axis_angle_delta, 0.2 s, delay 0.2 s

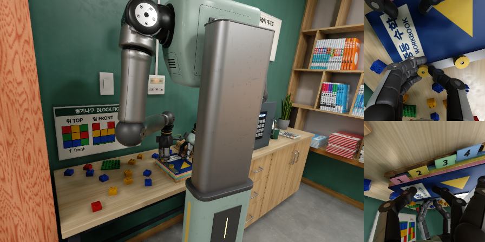R 324 -74 58, -1 53 -85, -100 4 4, 31, tips 0 -25 145, 23 103 129, 0 24 147, -23 103 129. L 313 36 62, 4 -1 -100, -98 21 -4, 17, tips 0 16 144, 23 -5 142, 0 -19 147, -23 -11 145. Base. Camera -562 388 534, 86 -43 -26, -43 -90 7

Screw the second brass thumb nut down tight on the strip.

right position: -0.1 -0.1 -0.4; rotation: -0.47 0.88 -0.01 0.8; gripper: 3.4; thumb: 0.0 -0.2 0.1; index: 0.0 0.0 0.0; middle: 0.0 0.0 0.0
left position: 0.2 0.8 0.1; rotation: 0.00 0.00 -1.00 55.6; gripper: 0.2; thumb: 0.0 -1.8 -0.8; index: 0.0 -0.1 0.1; middle: 0.0 1.3 -0.4; ring: 0.0 0.6 -0.2
base: 0.0 0.0 0.0
